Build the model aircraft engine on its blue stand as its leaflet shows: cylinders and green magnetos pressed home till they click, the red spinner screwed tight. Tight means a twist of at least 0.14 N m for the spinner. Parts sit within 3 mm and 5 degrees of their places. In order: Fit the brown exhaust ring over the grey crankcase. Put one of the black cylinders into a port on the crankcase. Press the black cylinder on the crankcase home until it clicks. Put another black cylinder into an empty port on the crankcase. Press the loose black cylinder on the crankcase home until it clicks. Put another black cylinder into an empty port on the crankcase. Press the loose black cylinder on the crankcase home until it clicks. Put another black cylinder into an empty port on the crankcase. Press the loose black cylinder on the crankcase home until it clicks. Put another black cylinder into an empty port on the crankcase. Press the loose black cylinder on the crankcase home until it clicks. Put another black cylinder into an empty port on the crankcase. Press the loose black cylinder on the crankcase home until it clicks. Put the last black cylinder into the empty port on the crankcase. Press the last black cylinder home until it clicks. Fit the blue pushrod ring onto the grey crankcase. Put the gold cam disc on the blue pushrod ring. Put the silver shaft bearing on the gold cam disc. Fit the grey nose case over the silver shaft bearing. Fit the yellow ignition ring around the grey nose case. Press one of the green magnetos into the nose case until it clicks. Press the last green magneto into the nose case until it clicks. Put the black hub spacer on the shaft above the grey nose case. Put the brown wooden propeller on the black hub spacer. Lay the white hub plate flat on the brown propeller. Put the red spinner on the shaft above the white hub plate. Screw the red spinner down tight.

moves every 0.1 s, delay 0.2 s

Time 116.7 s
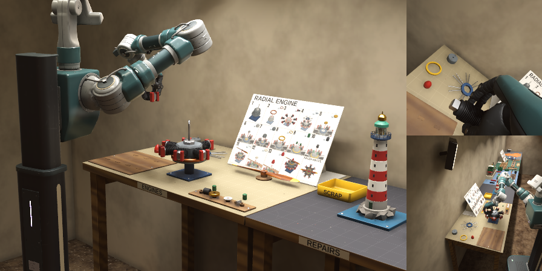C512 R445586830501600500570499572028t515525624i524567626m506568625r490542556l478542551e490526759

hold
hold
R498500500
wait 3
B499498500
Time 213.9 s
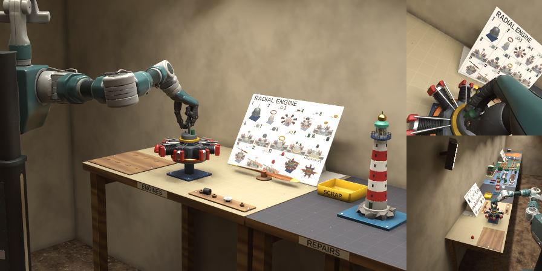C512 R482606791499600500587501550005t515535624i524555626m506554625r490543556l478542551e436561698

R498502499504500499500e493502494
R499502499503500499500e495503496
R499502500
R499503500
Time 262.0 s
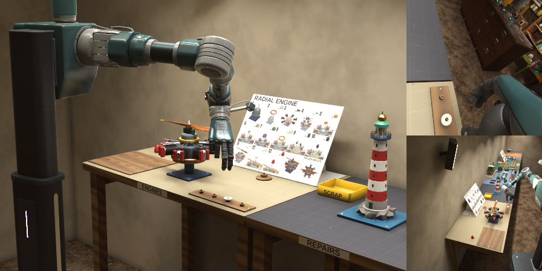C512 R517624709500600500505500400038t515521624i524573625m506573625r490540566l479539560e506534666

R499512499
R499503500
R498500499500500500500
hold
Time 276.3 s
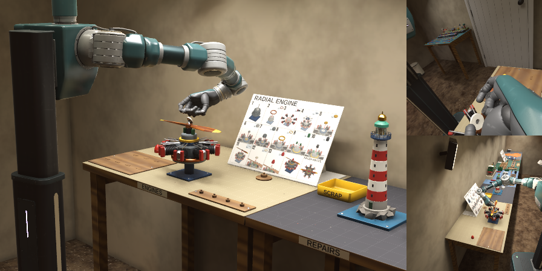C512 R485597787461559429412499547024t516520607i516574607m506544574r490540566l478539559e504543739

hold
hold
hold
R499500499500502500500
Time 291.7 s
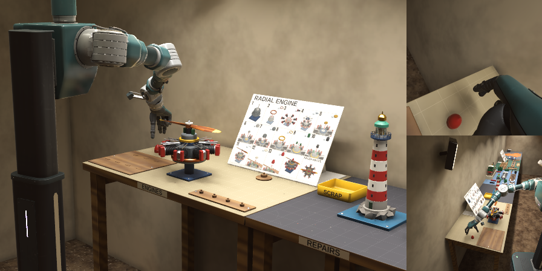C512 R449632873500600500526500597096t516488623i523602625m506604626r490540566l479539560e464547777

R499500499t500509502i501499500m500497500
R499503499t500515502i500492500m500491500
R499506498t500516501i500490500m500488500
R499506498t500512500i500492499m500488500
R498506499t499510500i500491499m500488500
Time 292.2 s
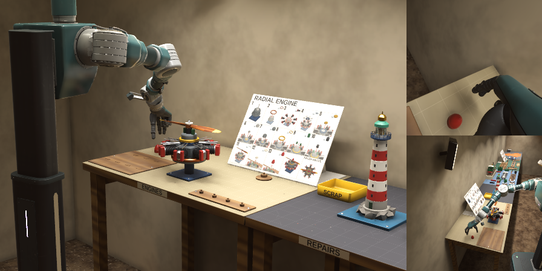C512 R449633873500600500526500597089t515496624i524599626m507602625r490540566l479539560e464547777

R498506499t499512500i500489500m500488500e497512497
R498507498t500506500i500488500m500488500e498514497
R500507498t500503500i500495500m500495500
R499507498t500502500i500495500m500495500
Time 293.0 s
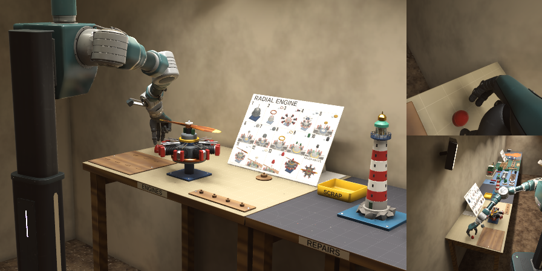C512 R449639872500600500526500597046t515516625i524577625m507577625r490540566l479539560e462553776

R498520499t500504500i500498500m500498500r500500499e484523497
R499517498t500499500i500501500m500501500r500500501e486520497
R499509498t500499500
R499502498i500501500l500500501
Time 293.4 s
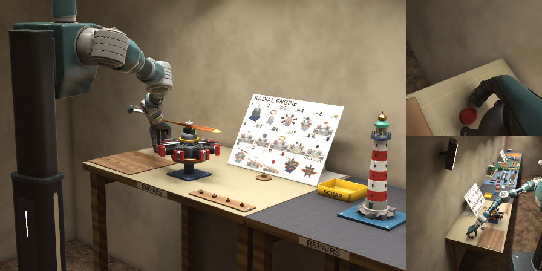C512 R449648872500600499526501597041t515519624i524575625m506575625r490540565l479539559e458562775

hold
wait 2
R499499499
hold
R499499498
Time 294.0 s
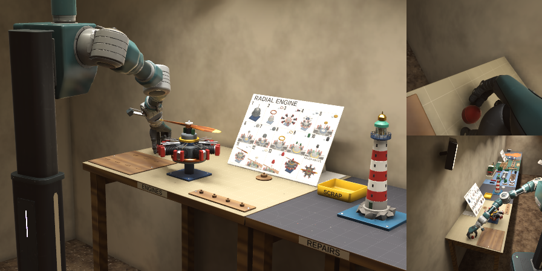C512 R449649872500600500526500597043t515518624i524576625m507576625r490540566l478539560e456564775

hold
hold
hold
Rt500504500i500497500m500497500
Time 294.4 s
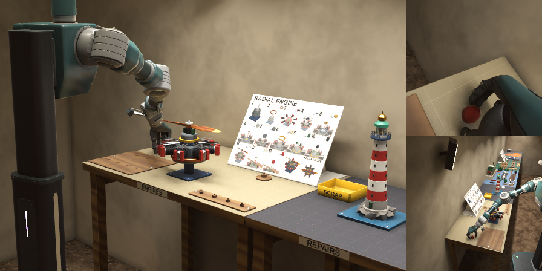C512 R449649872500600500526500597043t515518624i524576625m507576625r490540566l478539560e457564775

Rt500505500i500496500m500496500
Rt500505500i500496500m500496500
Rt500504500i500496500m500496500
Rt500504500i500496500m500496500
Rt500504500i500496500m500496500
Rt500504500i500496500m500496500
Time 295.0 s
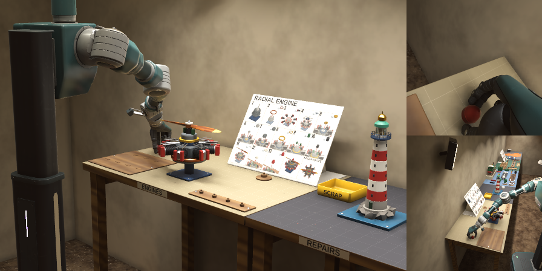C512 R449649872500600500526500597033t515523624i524571625m506571625r490540566l478539560e457564775

Rt500504500i500496500m500496500
Rt500499500i500501500m500498500
Rt500507498i500498499m500498499r500500499l501500499
Rt501514496i499495498m500496498r500500497l501500497
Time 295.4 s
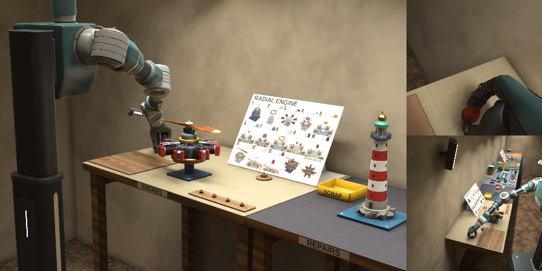C512 R449649872500600500526500597025t515526625i524567625m506567625r490540566l478539560e457564775

Rt501516496i499493499m500495498
R499497498m499494498r500500497l501500497
R499490498m499493498r500500497e506498498
R499480499i499492498r500500497l500500498e512495497
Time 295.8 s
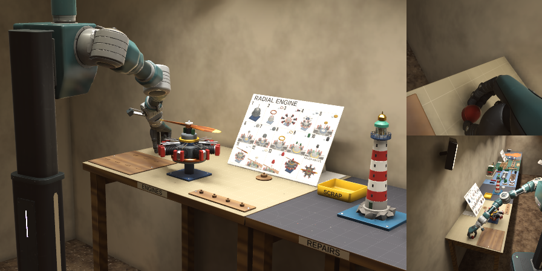C512 R449649872500600500526500597023t515529624i524567625m507567625r490540564l479539557e457564775

R499465498r500500497l500500498e522485495
R500453495t501514496r500500497l500500498
R503444490500499499500t501515495i499492497m500492497l500501498
R506441483r500501498l500501498
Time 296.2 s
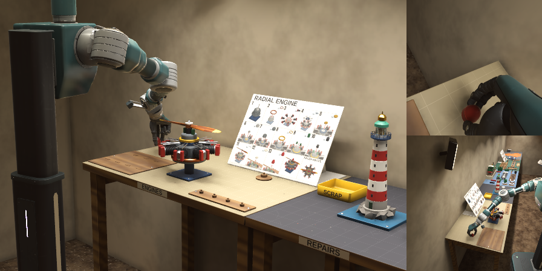C512 R449638872500600500526500597023t515529624i524567625m506567625r490540560l479539554e463561773

R510443472i499492498r500501498l500501498
R514450463499499501500
R517459455
R520467449499498500500t501515496r499501499l500501499
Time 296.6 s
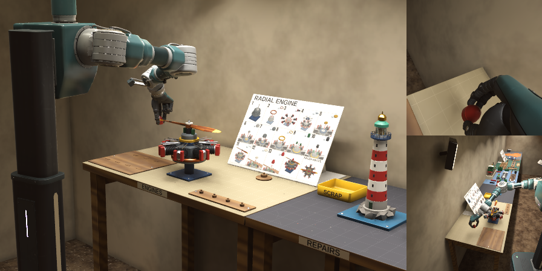C512 R452617865501600501525499597023t515529624i524567625m506566625r490541558l479541552e480546768

R521476444
R522483441499498500500
R522487440499498501500r500502499
R523489440
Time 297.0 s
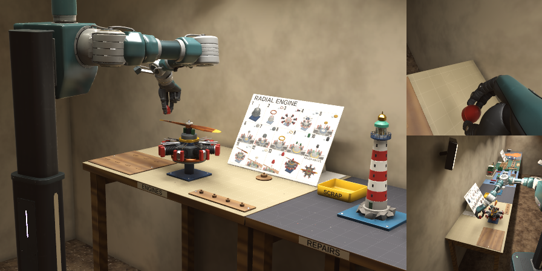C512 R462601841501600501523499597023t515529624i524567625m506566625r490541556l478542551e498537750

R523489440499498501500
R523489440
R522489440498498500500
R522489441498498500500
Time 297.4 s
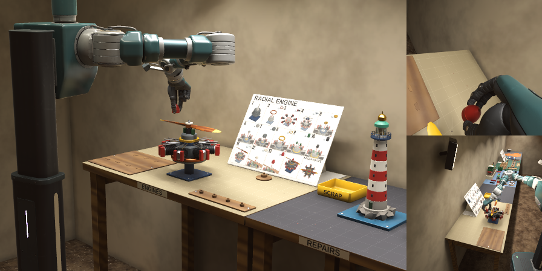C512 R473596816500600501520499598023t515529624i524567625m506566625r490543556l478542551e510533725

R521492445499498500500
R518497452
R511507469499499501500
R504514486
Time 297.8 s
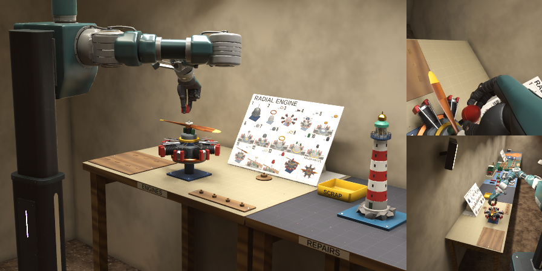C512 R483592792501600501518499598023t515529624i524567625m506566625r490543556l478542551e514531697

R500511496
hold
hold
hold
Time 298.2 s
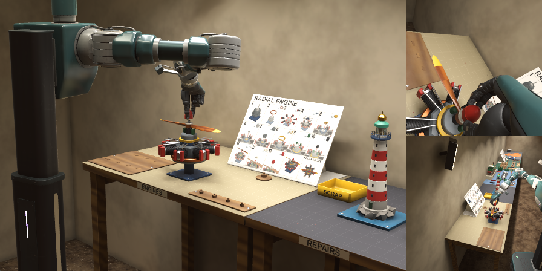C512 R485596786500600500517500599023t515529624i524567625m506566625r490543556l478542551e512532687

hold
R500500500502500500500
R500501500503500500500
R499502499
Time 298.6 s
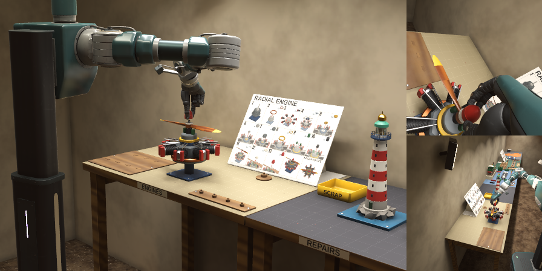C512 R485596786500600500517500599023t515529624i524567625m506566625r490543556l478542551e512532687

R498502499
R498503500
R499504500t500515496
R499504500
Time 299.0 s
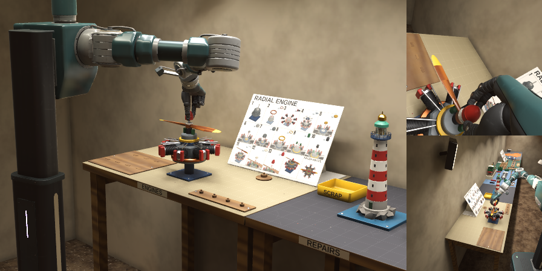C512 R485597786500600502517498599023t515529624i524567625m506566625r490543556l478542551e512533685

R499499499
hold
hold
hold
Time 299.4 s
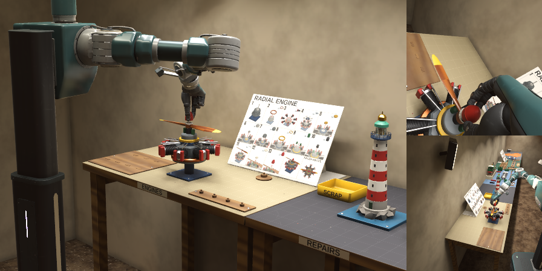C512 R485597786500600502517498599023t515529624i524566625m506566625r490543556l478542551e512533685

hold
hold
R498499500
R497498501499500500500
R497496502
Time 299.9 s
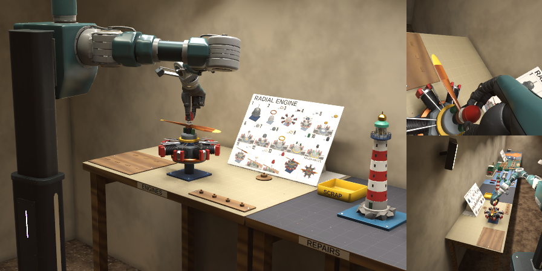C512 R486597786500600502517498599023t514529624i524566625m506566625r490543556l478542551e512533685

R497498501
R498501500
R498503499
R499503500
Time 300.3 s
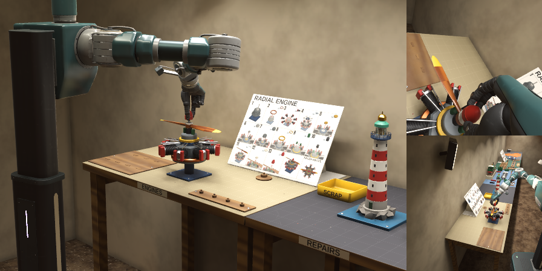C512 R485597787500600501517499599023t514529624i524566625m506566625r490543556l478542551e512533686

R499504500
R498504500
R498502499
hold
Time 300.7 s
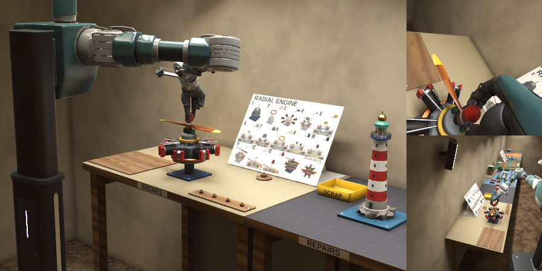C512 R485598787499600501517499599023t514529624i524566625m506566625r490543556l478542551e512533687

hold
R498501500499504500500t502516495i499492497
R499501500499508500500
R499501500499513500500t503517495
R499500500499518499500i498492498
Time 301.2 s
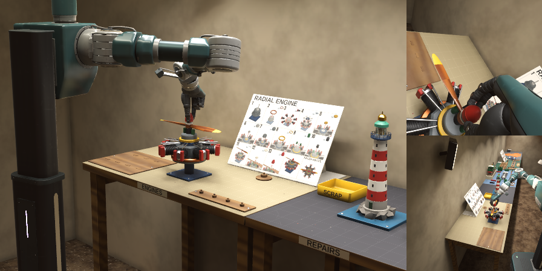C512 R485599787500600501519499598022t514529624i524566625m506566625r490543556l478542551e512533687

R499500500499527499500
R499500500500535499500
R499500500500544499500
R499500500500550499500e500506550
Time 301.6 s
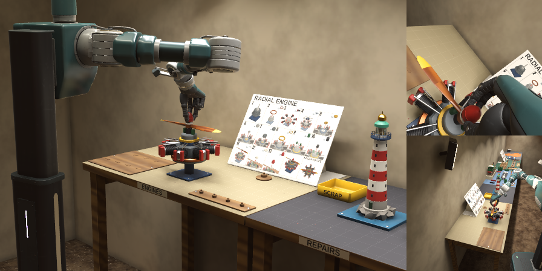C512 R485599787500600500545500589023t514529624i523566625m506566625r490543556l478542551e513535692

R499500500500553499500
R499500499500553499500e493507552
R499500499499553499500e491494551
R499500499499553499500e489478549
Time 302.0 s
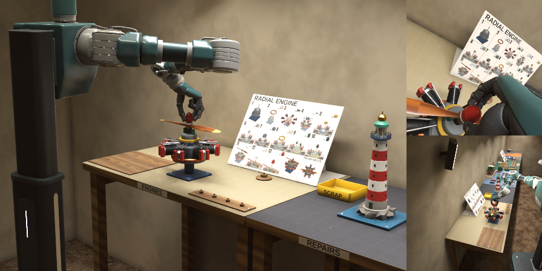C512 R485599787499600501592500540023t515528624i523566625m506566625r490543556l478542551e513538712

R499499499499553499500
R499499499499553499500
R500500498499553499500
R499499498500553499500
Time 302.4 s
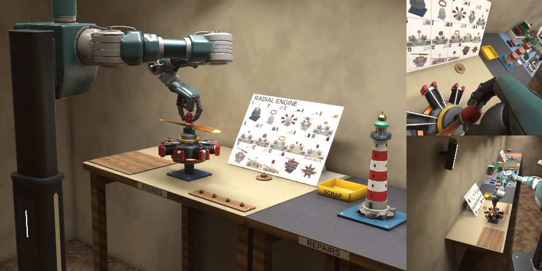C512 R485599787500600501596500473023t515528624i523566625m506566625r490543556l478542551e508534731

R499499498500553499500
R499499498500553499500
R499499498500553500500
R498499498501553500500
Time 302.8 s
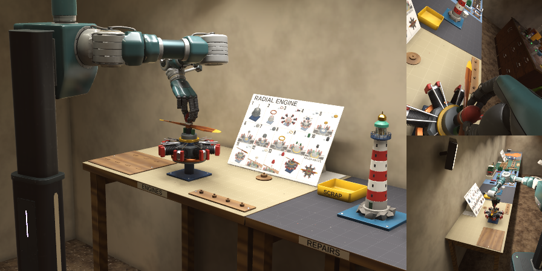C512 R485599787500600500549500413023t515528624i523566625m506565625r490543556l478542551e505535738

R498500498501553499500
R498500498500553499500
R498500499500553500500e509468482
R498500499501553500500
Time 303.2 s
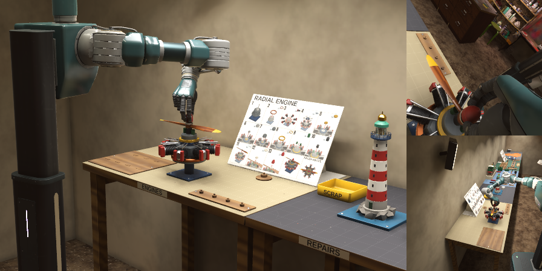C512 R485599787500600500464500407023t515528624i523565625m506565624r490543556l478542551e507538734

R498500499501555499500
R498500498501554500500
R498500499501553500500
R497500499501553499500
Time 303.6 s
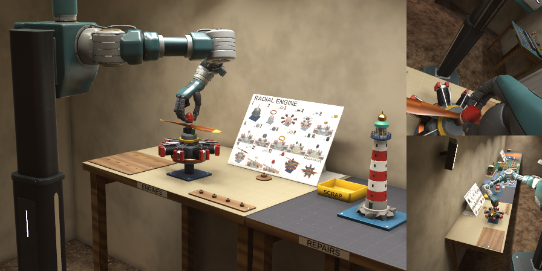C512 R485599787501600499409500459023t514527624i523565625m506565624r490543556l478542551e511531723

R497501499501553499500
R497501499501549500500
R497500499501531500500
R497500500501512500500
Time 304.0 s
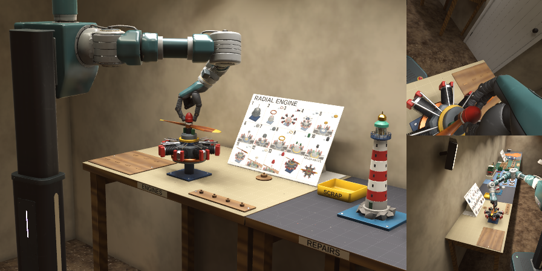C512 R485599787500600499406501535023t513527624i523565625m506565624r490543556l478542551e514531704

hold
hold
R498499500500500500500
hold
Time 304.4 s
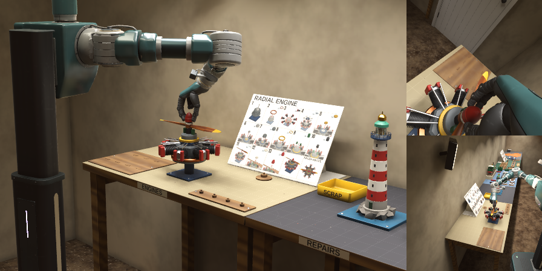C512 R485599787499600499420500560023t513527624i523565625m506565624r490543556l478542551e514530697

hold
hold
R498499499500500500500
hold
hold
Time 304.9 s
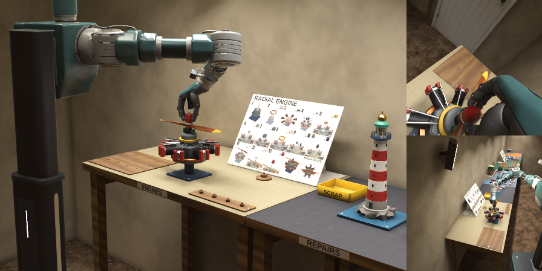C512 R486599787498600498420500561023t513527624i523565625m506565624r490543556l478542551e514530697

hold
R498499500501499499500t504518495i499493498m501494498
R497500500502495499500t502509498i500497499m500497499
R497501500502490499500t499500500i500501500m499500500
R497501500501486499500t499499500m499501500
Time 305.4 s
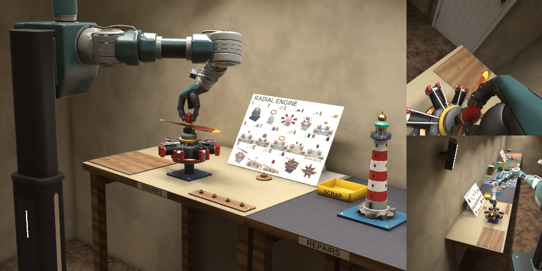C512 R486599787499600498420500560023t514527624i523565625m506565624r490543556l478542551e514530697

R497500500501481499500t499499500i500502500m500502500
R499499500501473500500t500499500i500502500m500503500
R499500500500465500500t500498499i500504500m500504500
R499500500500456500500t500498499i500502500
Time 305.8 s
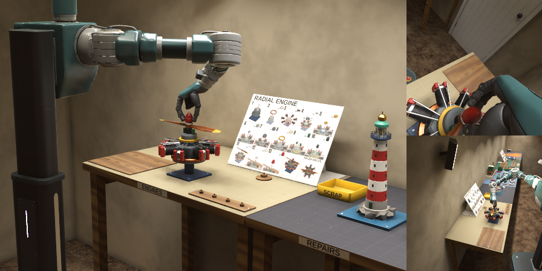C512 R485599787500600500408500539028t514524625i523567625m505567625r490543556l478542551e514531701

R498499500500449500500t500498500m500501500
R499499500500446500500i500501500m501501500r500498502l500499502e491499548
R499499500500445500500t501499500r500499504l500499503
R499499499500445500500t501500500i500502500r500497505l501497504
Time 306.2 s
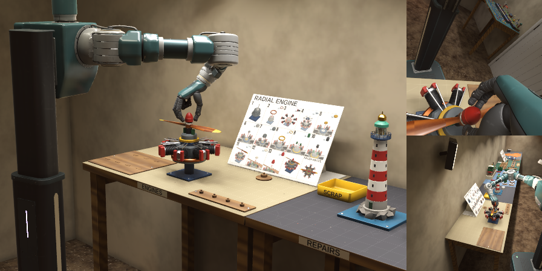C512 R485599787500600500404500474033t513522624i523569625m505570625r490543556l478542551e512533717

R499500498500445500500t501500500r500499506l501499505
R499499499500445500500i501501501m500501501r500500504
R499499500500445499500r500501503l500500503
R499499500500445499500r500500502
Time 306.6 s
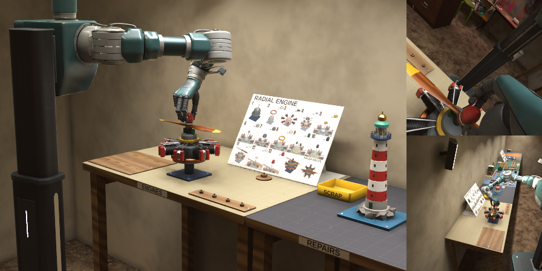C512 R485599787499600500453500412034t514522624i523571625m506571625r490540562l479539556e508532733

R500499499499445500500r500500502l500500502
R500499499499445500500
R499499499500446500500r500500501e494460506
R499499499500446500500
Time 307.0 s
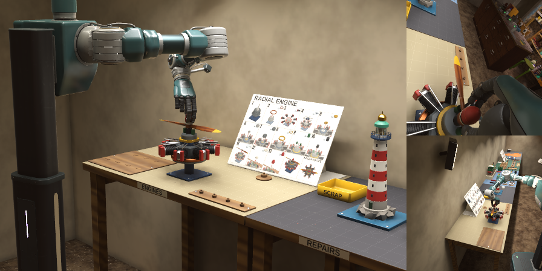C512 R485599787500600500532500405035t514522624i524572626m506572626r490541565l478539559e505530739

R499498499500446500500
R499500499500446501500
R500500500500446501500
R499500500500446500500
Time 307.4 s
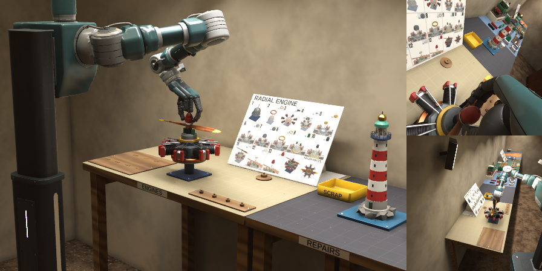C512 R485599787500600500591500458035t514522624i524572626m506572626r490541566l478539559e504518738

R498500500500446500500e516507451
R498500500500446501500
R498500499500445501500e512520434
R498500500501445501500
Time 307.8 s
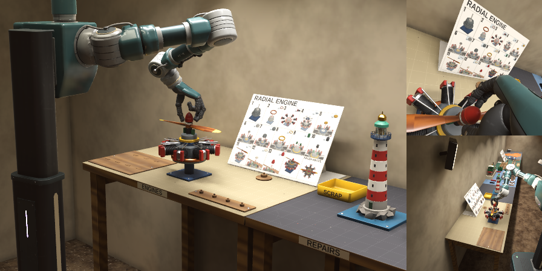C512 R485599787500600500593501536035t514522624i524572626m506572626r490541566l478539559e510516723

R499500500501447501500
R500499501501453501500
R499500501500460501500
R500500501501466501500
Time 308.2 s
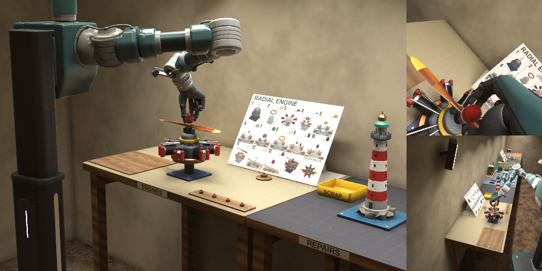C512 R485599787500600499539501592035t514522624i524572626m506572626r490541566l478539559e513522698

R500499501501479501500
R500499500501492500500
hold
hold
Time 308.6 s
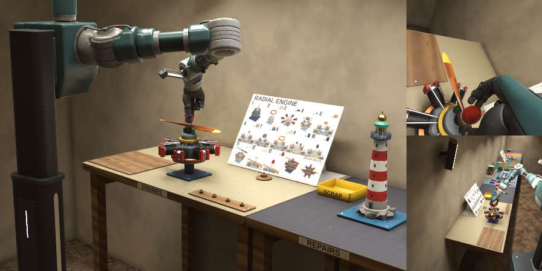C512 R485599787499600500500500600035t514522624i524572626m506572626r490541566l478539559e512522690

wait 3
R498500500
hold
R498500500
hold
hold
R499499499500504500500t501505501i500494500m500495500
R499499499500508500500
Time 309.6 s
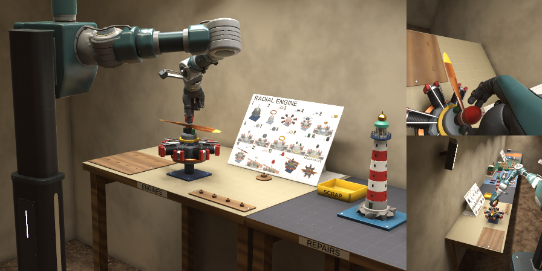C512 R485599787500600500500500600035t514522624i524572626m506572626r490541566l478539559e512522690

R499499499500513499500t500505500i500493500m500494500e500508501
R499499499499518499500t500506500i500493500m500494500
R499499499500527499500t500501499i499498499m500494499
R499499499500535499500t501505499i499495499m500498499
